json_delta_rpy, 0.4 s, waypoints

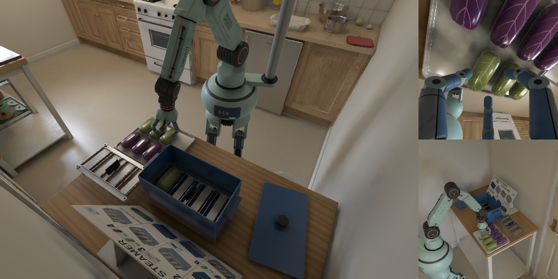R 332 -261 61, -10 -19 -98, -42 -88 21, 66, tips 0 -41 147, 35 21 146, -36 20 147. Base. Camera 1013 41 750, -68 -10 -72, -15 99 0

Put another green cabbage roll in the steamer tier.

{"arm": {"position": {"x": 0.2, "y": -0.2, "z": -30.1}, "rotation": {"roll": 0.0, "pitch": 0.1, "yaw": 0.0}, "thumb": {"thumb_x": 0.0, "thumb_y": -0.2, "thumb_z": 0.0}, "index": {"index_x": 0.2, "index_y": 0.2, "index_z": 0.0}, "middle": {"middle_x": 0.3, "middle_y": 0.6, "middle_z": 0.0}}, "base": {"forward": -0.2, "left": 0.0, "turn_left": 0.0}}
